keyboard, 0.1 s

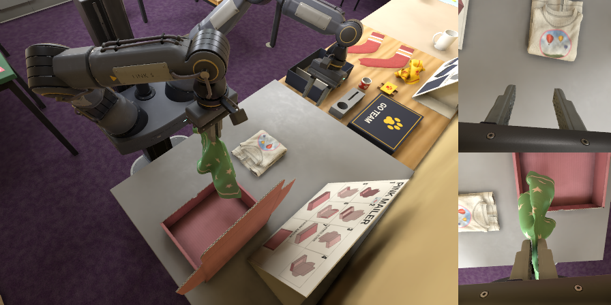R -28 481 369, 1 100 1, -73 1 -69, 8. L 304 601 628, -25 94 -23, -69 0 73, 48. Base. Camera 832, 1 83 55, 100 -2 0

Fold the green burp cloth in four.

R> a1 x3
